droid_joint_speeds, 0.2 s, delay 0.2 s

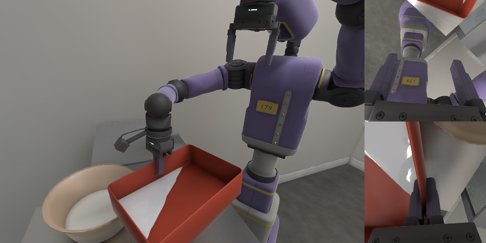R joints 71 46 -65 82 74 -90 45, 427 -212 173, 7 6 -100, -22 -97 -8, 3. L joints 146 -6 -112 54 146 -103 56, 324 -53 471, 0 0 -100, 0 -100 0, 68. Torso joints 418. Camera 724 60 486, -76 -52 -39, -57 82 4

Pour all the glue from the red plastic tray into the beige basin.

[-0.04, 0.01, 0.13, -0.18, 0.06, 0.02, 0.46, 1.00, 0.00, 0.00, 0.00, 0.00, 0.00, 0.00, 0.00, 0.00, 0.000]
